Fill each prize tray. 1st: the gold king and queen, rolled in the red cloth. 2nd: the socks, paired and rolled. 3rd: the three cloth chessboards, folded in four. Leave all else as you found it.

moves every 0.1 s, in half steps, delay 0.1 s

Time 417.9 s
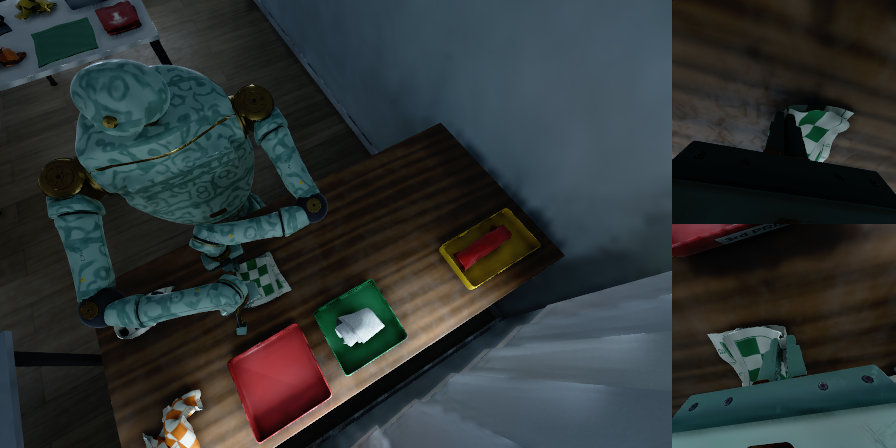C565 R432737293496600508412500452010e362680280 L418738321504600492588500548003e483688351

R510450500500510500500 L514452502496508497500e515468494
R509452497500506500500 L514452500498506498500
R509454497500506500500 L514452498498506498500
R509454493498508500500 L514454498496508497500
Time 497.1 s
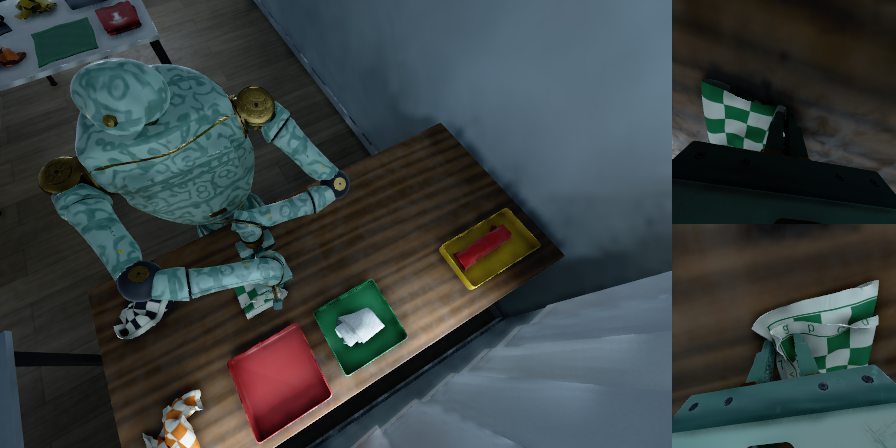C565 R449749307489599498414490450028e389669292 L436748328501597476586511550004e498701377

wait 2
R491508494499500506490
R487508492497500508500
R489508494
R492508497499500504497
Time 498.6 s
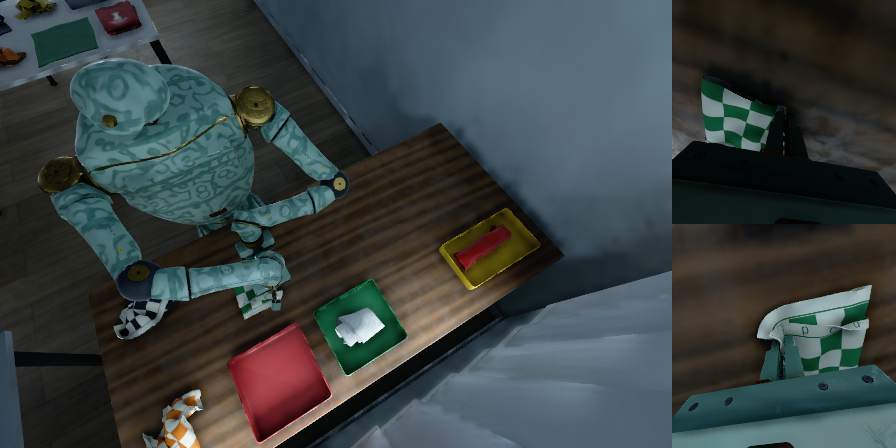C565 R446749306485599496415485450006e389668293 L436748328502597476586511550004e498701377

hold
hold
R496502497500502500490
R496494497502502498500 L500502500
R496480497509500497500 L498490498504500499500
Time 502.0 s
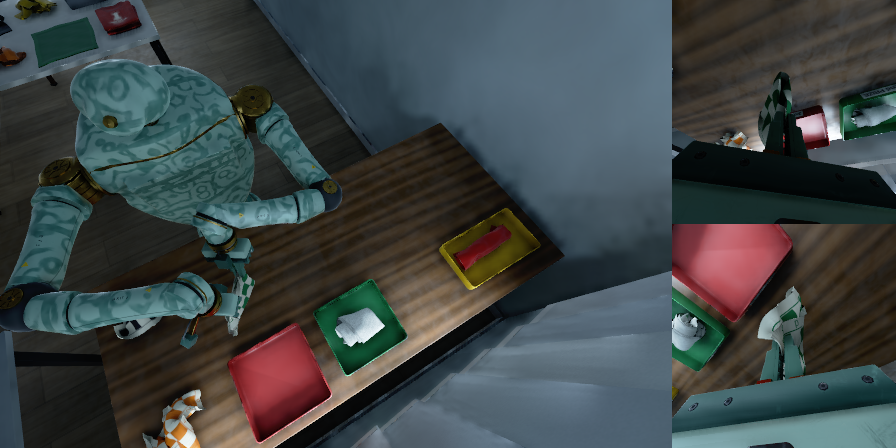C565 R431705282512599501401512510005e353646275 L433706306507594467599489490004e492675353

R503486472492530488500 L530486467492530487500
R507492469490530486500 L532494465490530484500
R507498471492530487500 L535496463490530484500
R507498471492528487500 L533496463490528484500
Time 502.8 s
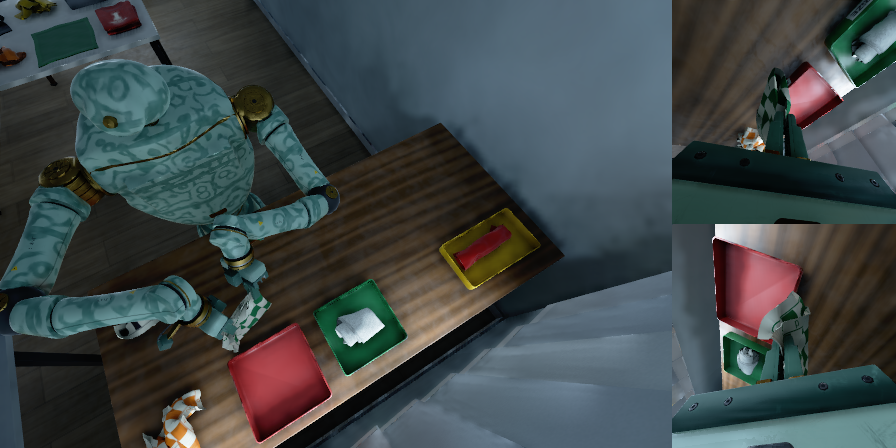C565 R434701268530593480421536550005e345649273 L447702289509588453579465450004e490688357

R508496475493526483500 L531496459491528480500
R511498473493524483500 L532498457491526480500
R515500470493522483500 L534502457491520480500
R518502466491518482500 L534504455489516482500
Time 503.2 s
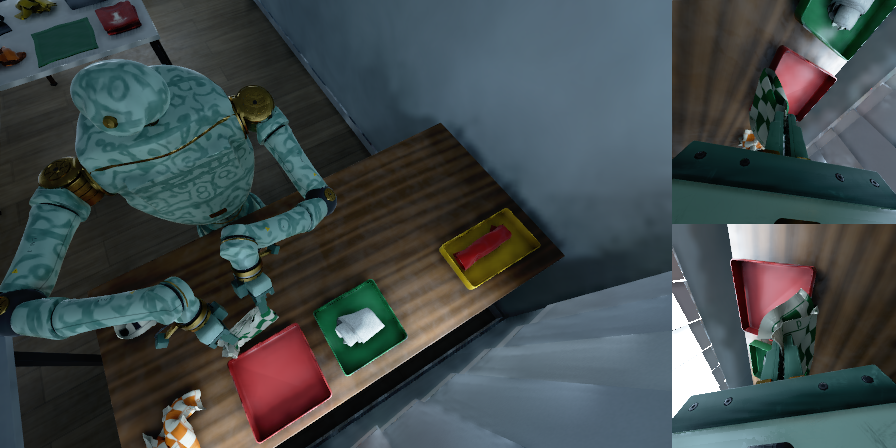C565 R436701263536589471435546560004e344652273 L452702281511584447565454440004e488691357

R518504466489516484500 L532504455489516482500
R518504466489514484500 L532502455489516482500
R518502466489514482500 L532502453489514482500
R518502466491514482500 L532504453489514480500
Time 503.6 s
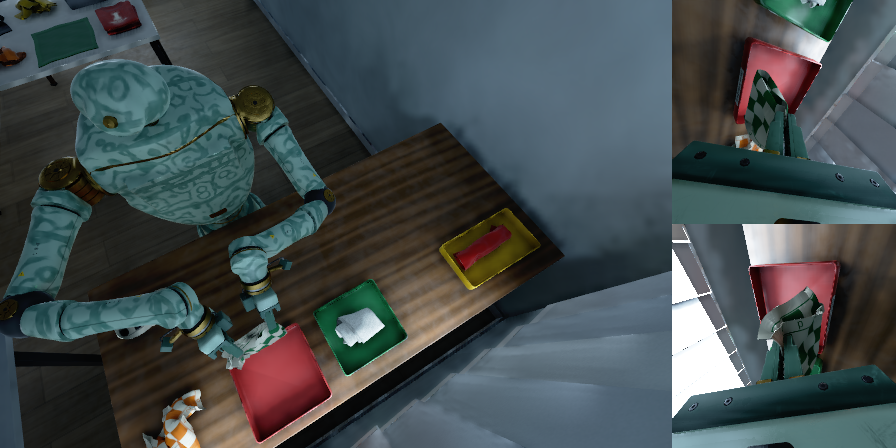C565 R440702256543581460448558563004e344656273 L459703271514579440552442436004e487692357

R518504466491514480500 L532504455489514480500
R520506465491512482500 L532506455489512482500
R522510463488508486500 L530512456487506484500
R523518459488504490500 L529518458486502487500
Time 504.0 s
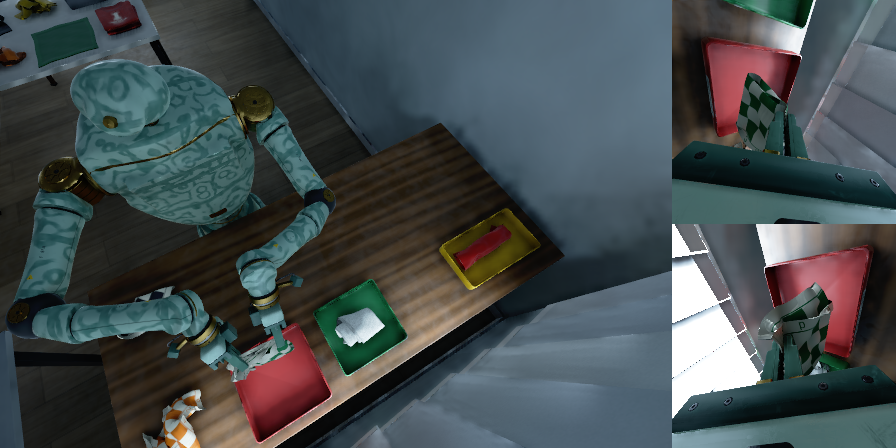C565 R445703248549572451462568563004e345661273 L465704260518572433538432437004e487691356

R523522457487500492500 L529522458487500492500
R525520458487500494500 L529524458487500492500
R523520459487500494500e519522505 L529524458485500491500
R523520459487500492500e517524507 L529522460485500491500
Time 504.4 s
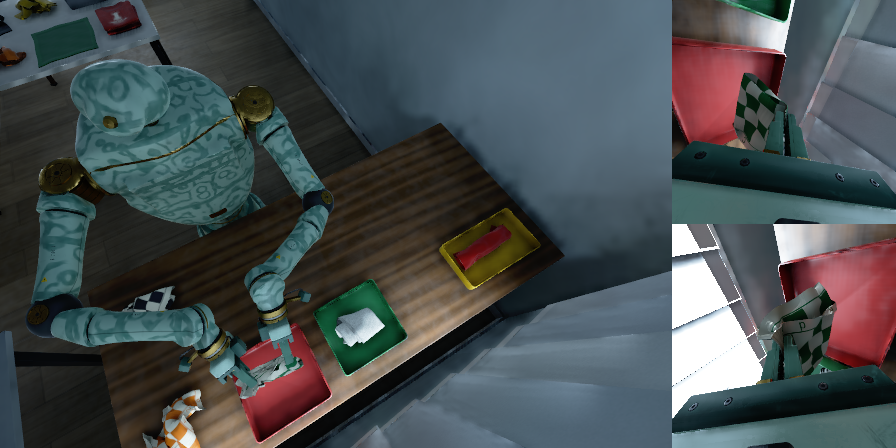C565 R451708237553564444467576556004e349668274 L471709250522563426533424444004e486692355

R523522459485500491500e521526508 L529522460488500490500
R520518465487500494500e519520507 L524520466489500492500
R511510482 L515512482
hold
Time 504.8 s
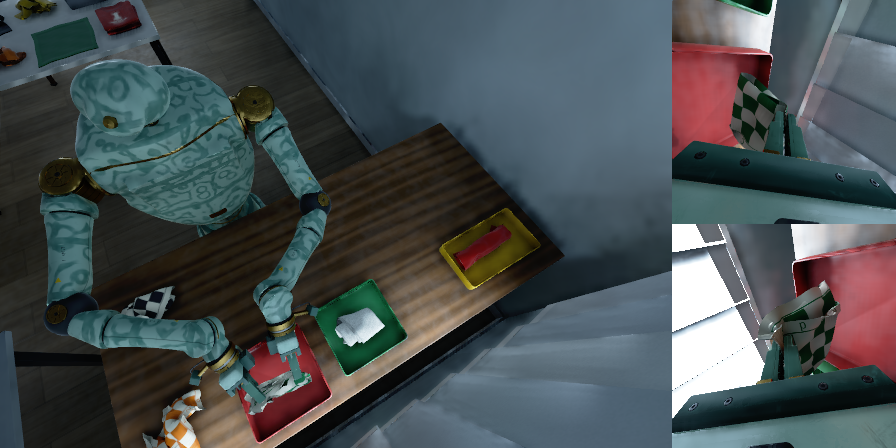C565 R455712230555557439471582550004e353672275 L475713242524557422529419450004e484691354

hold
R498498502
hold
hold
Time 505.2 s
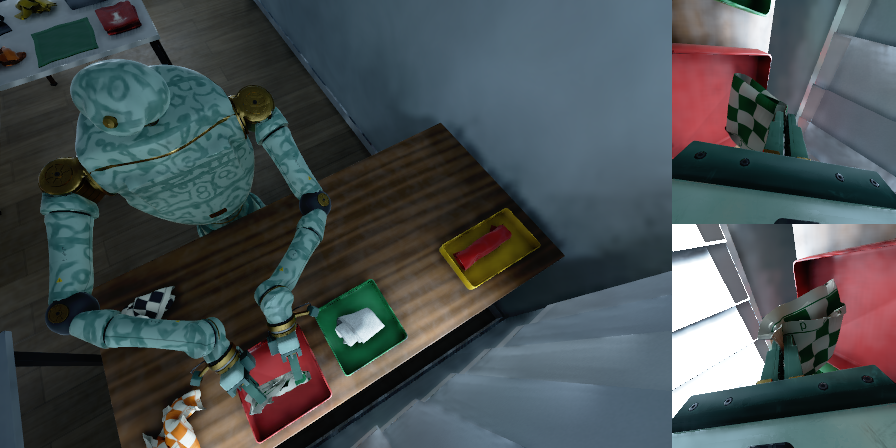C565 R455712230555557439471582550004e353672275 L476713243525557422529418450004e484692354

hold
hold
hold
hold
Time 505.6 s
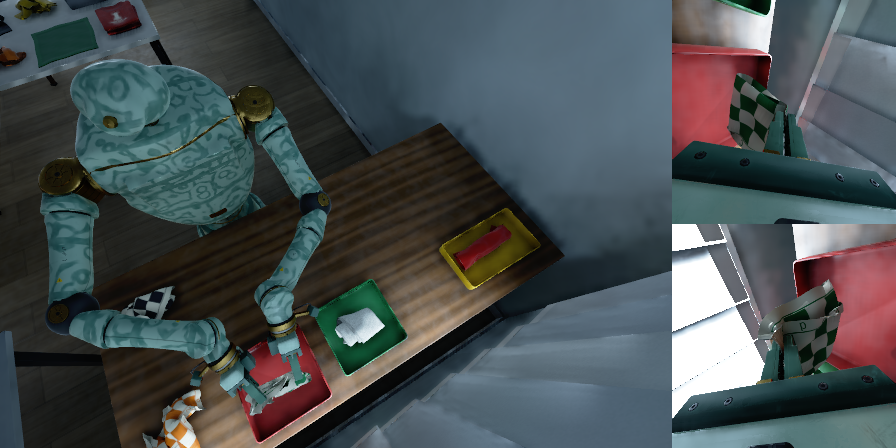C565 R455712230555557439471582550004e353672275 L476713243525557422529418450004e484692354

hold
hold
hold
hold
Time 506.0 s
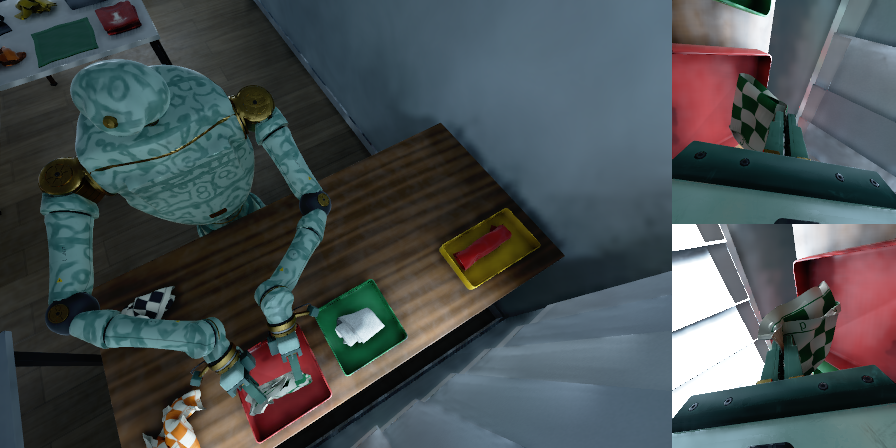C565 R455712230555557439471582550004e353672275 L476713243525557422529418450004e484692354

hold
hold
hold
hold
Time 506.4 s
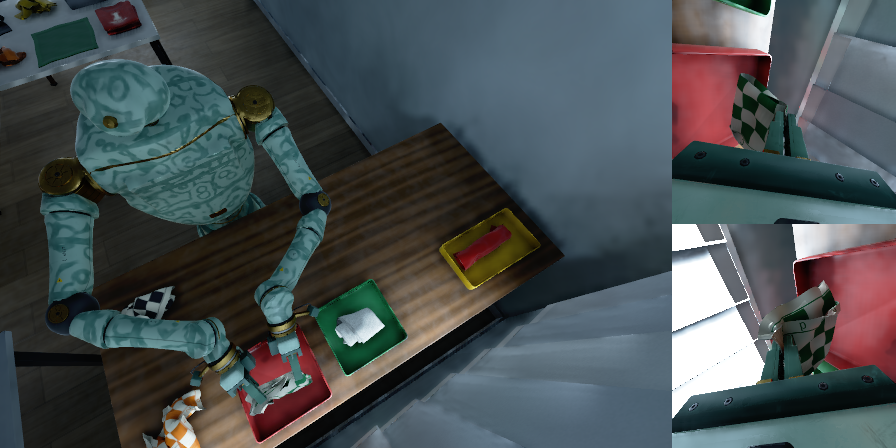C565 R455712230555557439471582550004e353672275 L476713243525557422529418450004e484692354

hold
hold
hold
hold
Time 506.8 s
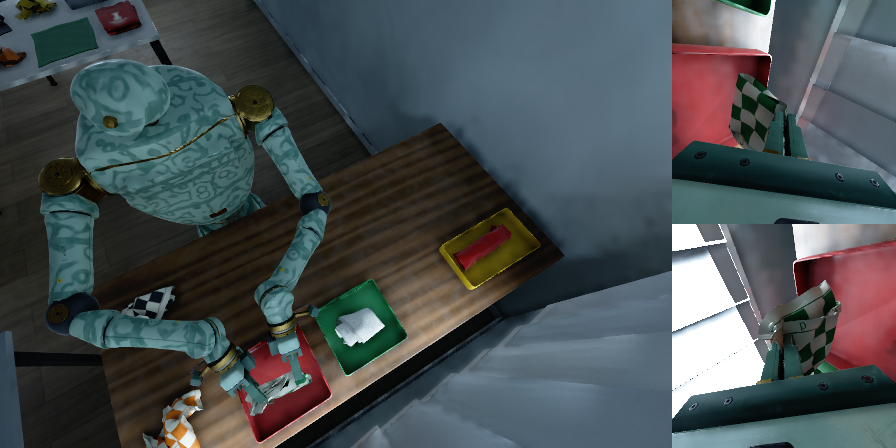C565 R455712230555557439471582550004e353672275 L476713243525557422529418450004e484692354

hold
hold
hold
hold
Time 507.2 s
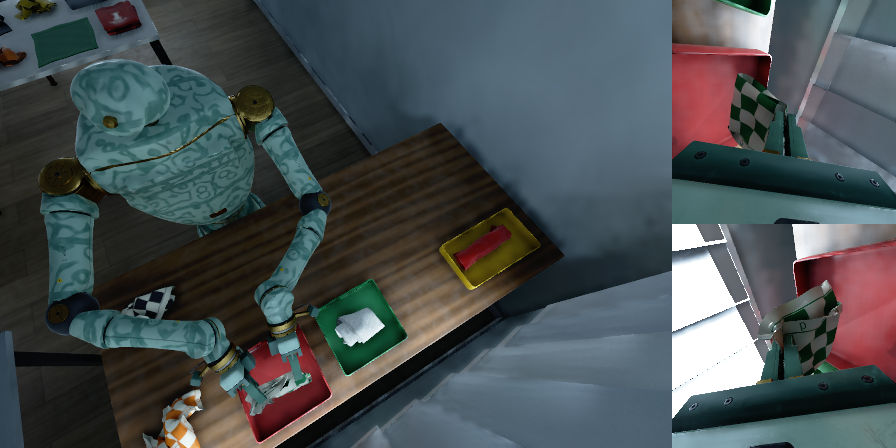C565 R455712230555557439471582550004e353672275 L476713243525557422529418450004e484692354

hold
hold
hold
hold
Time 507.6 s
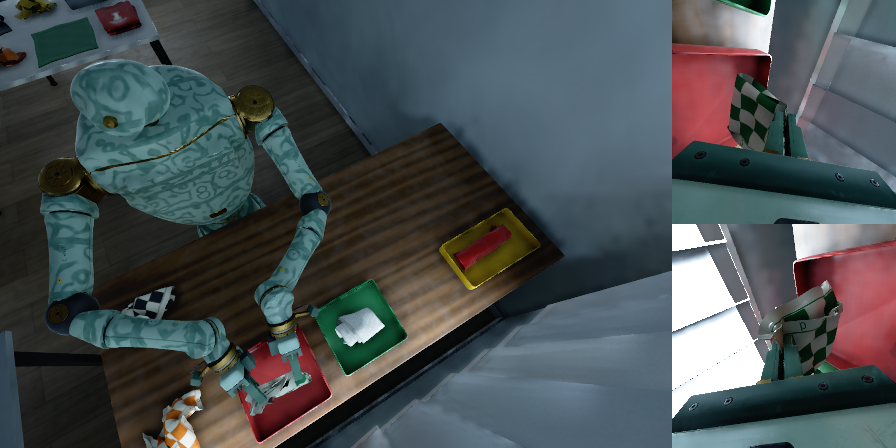C565 R455712230555557439471582550004e353672275 L476713243525557422529418450004e484692354

R501512494e504502501 L505512495498498498500
R506524489498500498500e512504504 L510526489
R507530485e515506505 L510532488498500498500
R504530487e515506505 L508528487
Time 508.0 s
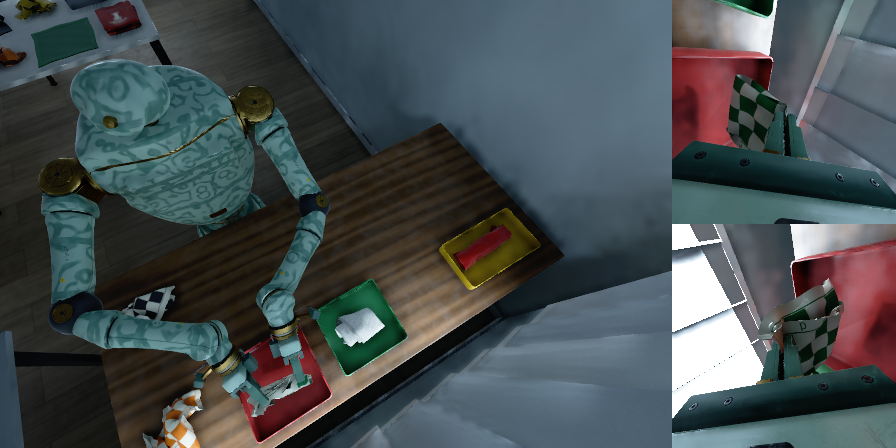C565 R456716229556556439471582549004e355672276 L477717241526556421529418451004e483692354

R501528492e512508504 L505528493500500500500
R498526498504500503500 L502526500504500503500
R495522507507500505500 L496524510507500505500
R489520514511500506500 L491520515511500506500
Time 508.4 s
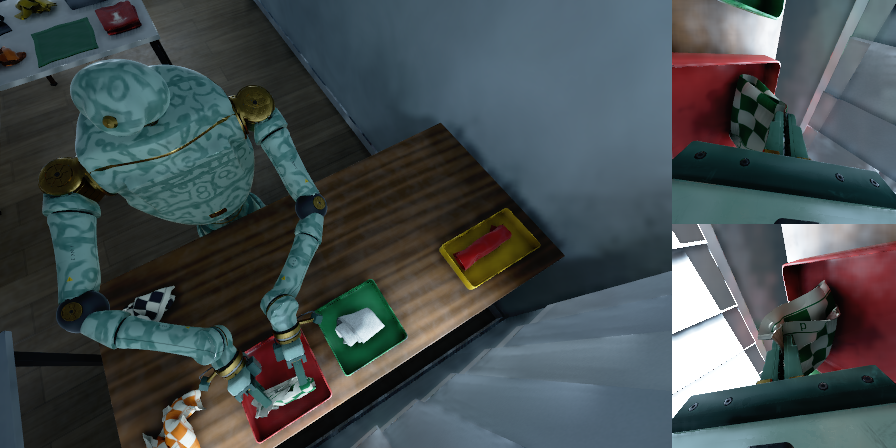C565 R457722228555558440470581551004e357674277 L477723240524558422530419449004e481693353

R487520516513502508500 L491520519513500506500
R487518516513502508500 L491520519513500506500
R489518516513500508500 L491520519513500506500
R489518516513500508500 L491518517513500508500
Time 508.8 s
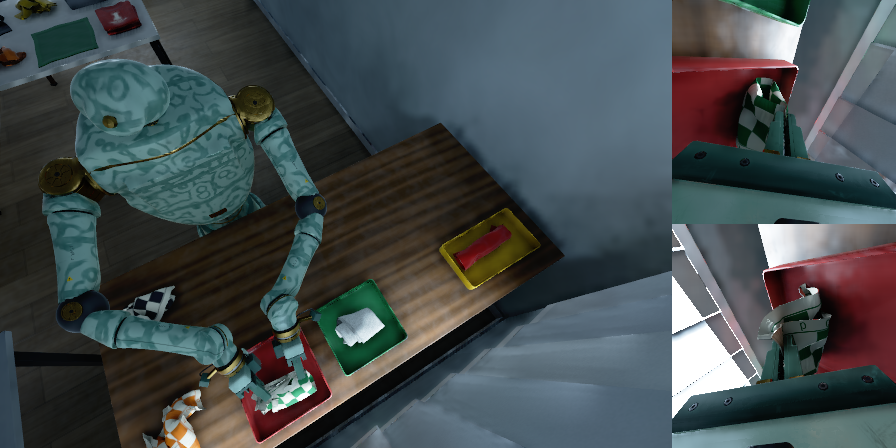C565 R455727231552566445466574558004e357674277 L475728243521566428533426442004e481693353

R487518516513500508500 L491518519513500508500
R489518518515500507500 L491518519515500507500
R489518518515500507500 L491520519515500507500
R487518516513500508500 L489520518513500508500
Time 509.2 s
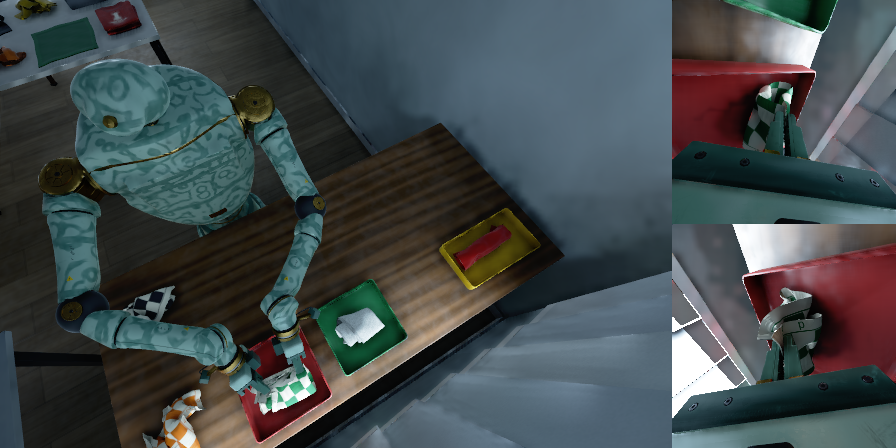C565 R453731235548575454462565566004e357673277 L473732247517575436538435434004e480694353

R487518518513500508500 L489520518513500508500
R489518518513500508500 L491518519513500506500
R489518518513502508500 L491518519513500506500
R489518518513500508500 L491520519513500508500
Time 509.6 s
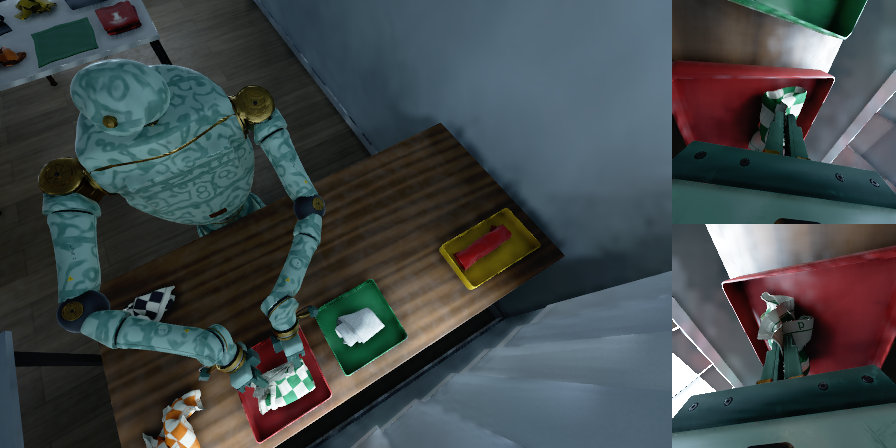C565 R450736239543581461458556571004e358674277 L471737251512581443541444428004e479695353

R489518518513500508500 L491518519515500509500
R489518516515500509500 L491518519515500509500
R487518516515500509500 L491518519515500507500
R489516516513500508500 L491516517513500506500
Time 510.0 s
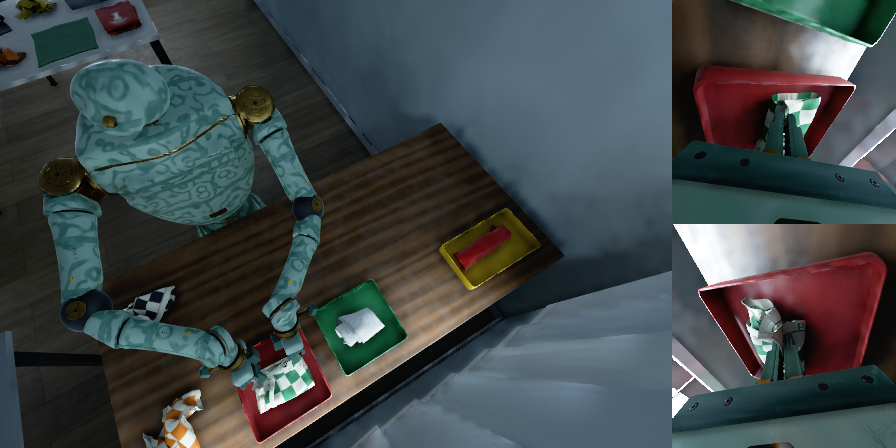C565 R448740243538587470455546577004e359674277 L469741255507587452544454423004e478695352

R492510509 L494508511
L497502506504500503500
R498500502502500500500 L500500502
hold
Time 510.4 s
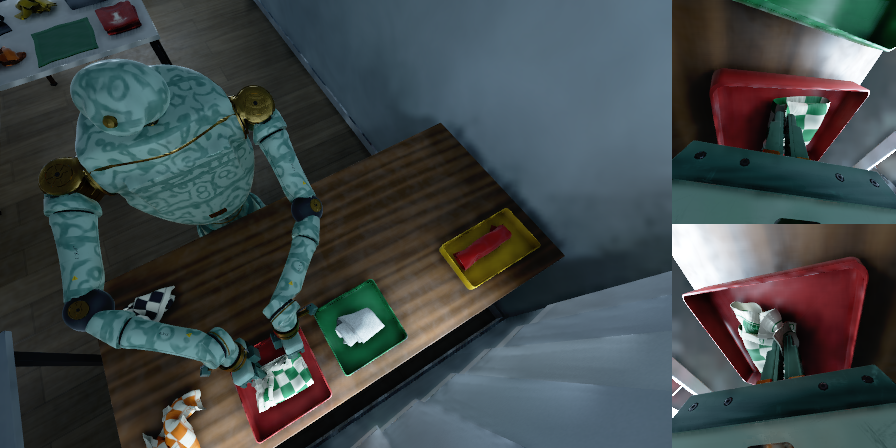C565 R447742244536589473454542578004e360675278 L468743256505589455545458421004e478695352

hold
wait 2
R495504507 L499504508
R491510515 L493510515502498500500
R489512518502500502500 L492514521
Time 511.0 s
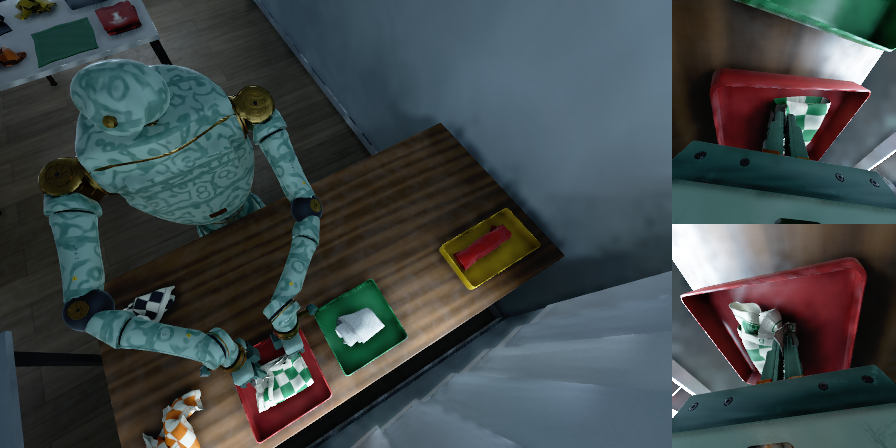C565 R447742244536589473454542578004e359675278 L468743257505589455545458421004e478695352

R488512520e492498497 L490512521502500500500
R488512520e490498496 L490512521
R490510521 L492510521
R492506513 L493506515
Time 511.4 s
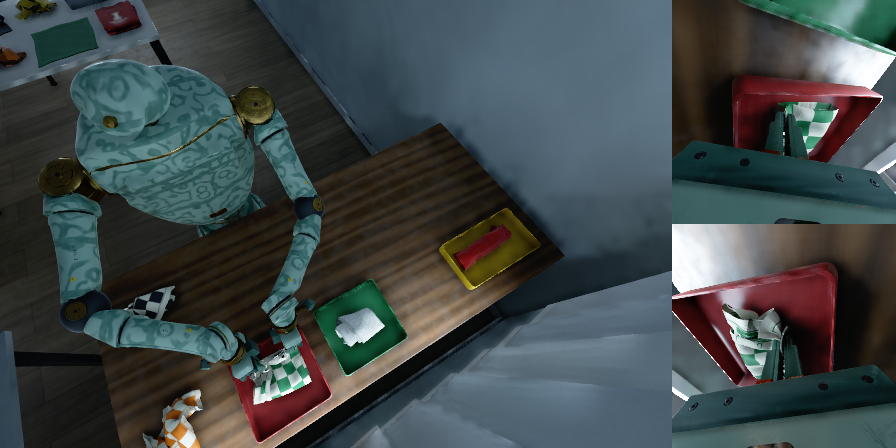C565 R445745248535590474454541579004e357675277 L466746261505590456546459421004e479698355

R495504505
R498502502
hold
R498500502502502500515 L502498500502500500515
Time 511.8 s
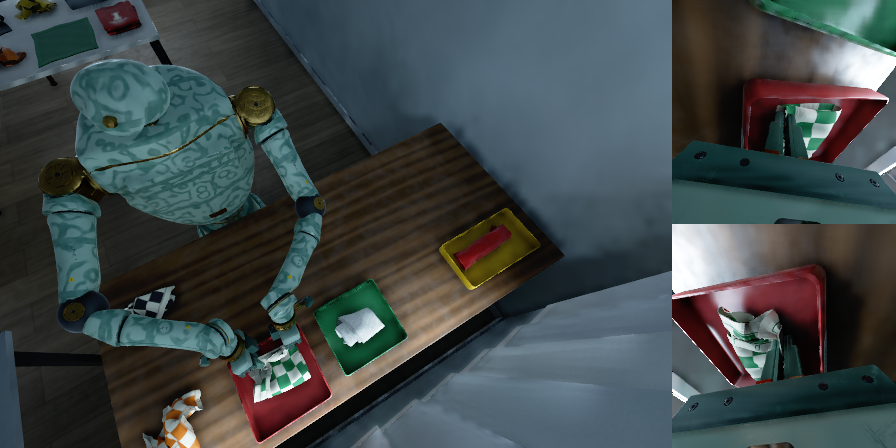C565 R444745250535590474454541579004e356675277 L465747262505590456546459421004e480699357

R498502502506502503500 L500498502506500503500
R497500504511500506500 L497498504509500506500
R499496506513498508500 L495498505511500506500
R499496506511500506500 L495498505511500506500
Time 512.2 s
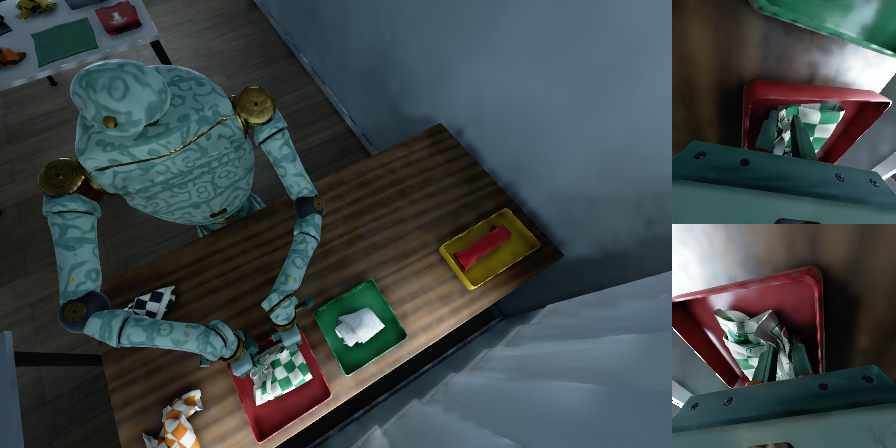C565 R444746250533592477454537581019e357675277 L465747263503591460547463420019e479698355

R499498504506500503500 L497498504507500505500
L500498502
hold
hold
